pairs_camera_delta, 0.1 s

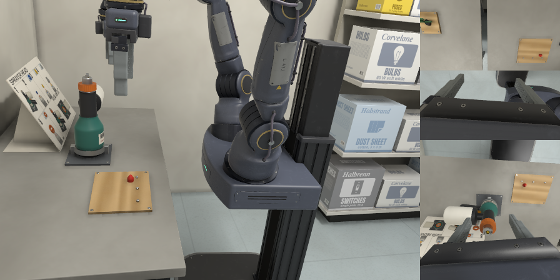R -333 -274 1162, -10 92 39, 34 40 -85, 80. L -154 -110 630, -10 92 39, -12 -40 91, 110. Base. Camera 595, 10 -92 -39

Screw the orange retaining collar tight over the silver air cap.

R: position x=+14 y=-2 z=+2 rotation rx=+0.1 ry=+0.2 rz=-0.3 | L: position x=-1 y=+0 z=+0 rotation rx=-0.1 ry=+0.0 rz=+0.1 | base forward=+0 left=+0 turn_left=+0.0
